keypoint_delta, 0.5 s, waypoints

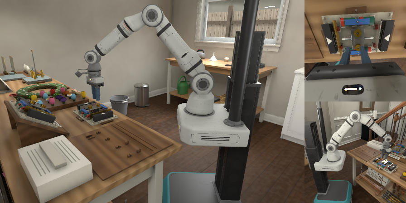R -311 361 1089, -1 100 0, -68 0 73, 28. Base. Camera 459, 0 33 94, 100 0 0

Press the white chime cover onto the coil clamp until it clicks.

R490487305532500521471500479 B500500500
